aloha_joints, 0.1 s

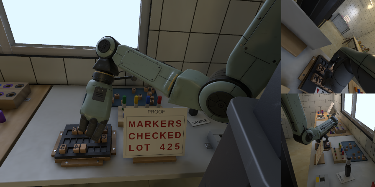R joints -68 5 93 37 -107 -123, 121 396 61, -1 25 -97, -97 -24 -5, 7, tips 22 38 129, 24 75 131, 8 52 89, -13 48 80. Torso joints 730. Base. Camera -239 199 470, 83 14 -54, 22 -97 8
[-1.181, 0.091, 1.625, 0.637, -1.861, -2.149, 0.06, 0.022, 0.038, 0.129, 0.024, 0.075, 0.131, 0.008, 0.052, 0.089, -0.013, 0.048, 0.080, 0.730, 0.000, 0.000, 0.000]

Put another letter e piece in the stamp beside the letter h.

[-1.123, 0.135, 1.594, 0.635, -1.848, -2.069, 0.02, 0.022, 0.039, 0.129, 0.024, 0.074, 0.131, 0.008, 0.052, 0.090, -0.013, 0.047, 0.080, 0.730, 0.000, 0.000, 0.000]
